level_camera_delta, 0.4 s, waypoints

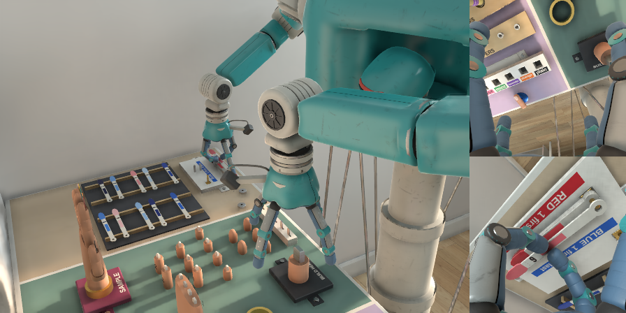R -69 632 1166, -1 100 2, -90 0 -44, 5, tips 0 -9 111, 87 0 116, 0 9 112, -87 0 116. L 66 455 584, 0 100 0, -72 0 69, 126, tips 0 73 123, 73 0 123, 0 -73 123, -73 0 123. Base. Camera 666, -2 47 88, 100 4 0

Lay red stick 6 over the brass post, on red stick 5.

R500509500500500500495t500502498i500500500m500495497r500500500 L500500500 B500500500
